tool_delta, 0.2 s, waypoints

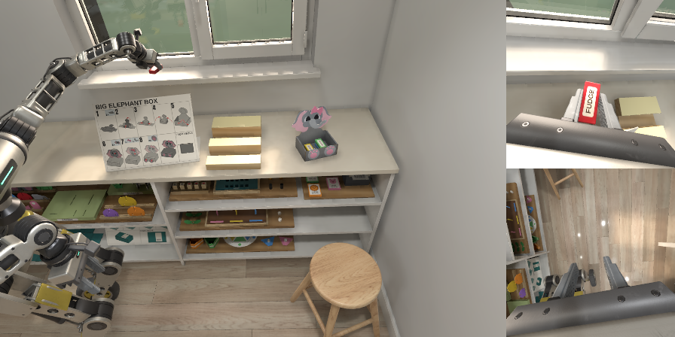R -431 707 396, 21 98 3, 15 0 -99, 46. L -453 559 1301, 17 74 66, 97 1 -26, 29. Base. Camera 923, -4 67 74, 100 5 0

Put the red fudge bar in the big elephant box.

R500500500 L493529503509503489497
